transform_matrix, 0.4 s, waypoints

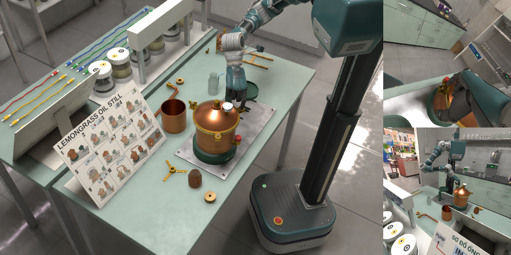R 353 -37 224, -1 -1 -100, 7 100 -1, 43, tips 15 8 125, 18 89 126, 6 43 74, -10 40 66, -21 39 60. Base. Camera 745 1028 1250, -13 -67 -73, -98 20 -1
matrix: -0.997 0.075 -0.008 0.353 0.075 0.997 -0.007 -0.037 0.007 -0.007 -1.000 0.224; gripper: 0.043; thumb: 0.015 0.008 0.125; index: 0.018 0.089 0.126; middle: 0.006 0.043 0.074; ring: -0.010 0.040 0.066; little: -0.021 0.039 0.060
base: 0.000 0.000 0.000

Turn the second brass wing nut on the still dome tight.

matrix: -0.996 0.092 0.003 0.357 0.092 0.996 -0.004 -0.060 -0.003 -0.004 -1.000 0.224; gripper: 0.044; index: 0.014 0.089 0.126; middle: 0.007 0.043 0.074; ring: -0.010 0.040 0.065
